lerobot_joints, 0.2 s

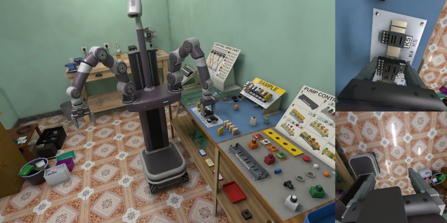R joints 60 10 22 103 0 45 -60, 241 -497 141, 0 0 -100, 0 -100 0, 94. L joints 28 13 31 117 1 18 151, 329 328 36, 3 1 -100, -1 -100 -1, 71. Torso joints 636. Base. Camera 1386 -256 776, -83 22 -51, 31 94 -10
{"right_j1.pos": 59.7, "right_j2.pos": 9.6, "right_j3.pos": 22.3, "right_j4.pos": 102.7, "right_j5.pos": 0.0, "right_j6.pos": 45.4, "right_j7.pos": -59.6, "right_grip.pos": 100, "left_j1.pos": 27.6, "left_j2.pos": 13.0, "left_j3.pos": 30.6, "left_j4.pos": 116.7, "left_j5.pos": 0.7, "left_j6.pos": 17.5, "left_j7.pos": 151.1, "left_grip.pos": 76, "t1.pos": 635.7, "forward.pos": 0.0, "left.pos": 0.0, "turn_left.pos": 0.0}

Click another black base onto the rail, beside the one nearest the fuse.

{"right_j1.pos": 59.7, "right_j2.pos": 9.6, "right_j3.pos": 22.3, "right_j4.pos": 102.7, "right_j5.pos": 0.0, "right_j6.pos": 45.4, "right_j7.pos": -59.7, "right_grip.pos": 100, "left_j1.pos": 27.5, "left_j2.pos": 13.6, "left_j3.pos": 31.0, "left_j4.pos": 116.6, "left_j5.pos": 0.8, "left_j6.pos": 16.6, "left_j7.pos": 151.1, "left_grip.pos": 65, "t1.pos": 635.7, "forward.pos": -0.1, "left.pos": 0.0, "turn_left.pos": 0.0}
